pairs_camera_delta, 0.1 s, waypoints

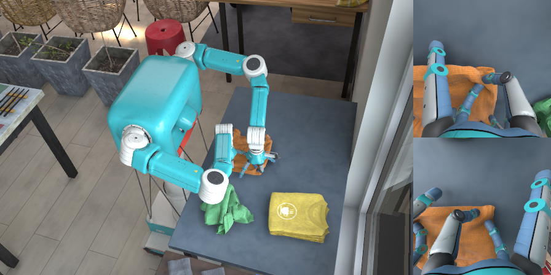R 95 119 1703, 12 66 74, -44 -64 63, 17, tips 0 -14 124, 96 0 108, 0 16 123, -96 0 109. L 217 135 1676, 11 67 74, 43 64 -64, 0, tips 0 8 118, 83 0 119, 0 -5 116, -82 0 119. Base. Camera 1369, -12 -66 -74

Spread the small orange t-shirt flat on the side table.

R: position x=+0 y=+3 z=+2 rotation rx=+0.1 ry=+0.4 rz=-0.4 grip=-17 thumb thumb_x=+0 thumb_y=+16 thumb_z=-8 index index_x=-2 index_y=+0 index_z=+2 middle middle_x=+0 middle_y=-19 middle_z=-10 ring ring_x=+1 ring_y=+0 ring_z=+1 | L: position x=+1 y=+2 z=+3 rotation rx=+0.4 ry=+0.8 rz=-0.2 thumb thumb_x=+0 thumb_y=-22 thumb_z=-15 index index_x=+1 index_y=+0 index_z=-1 middle middle_x=+0 middle_y=+28 middle_z=-23 ring ring_x=+2 ring_y=+0 ring_z=+1 | base forward=+0 left=+0 turn_left=+0.0
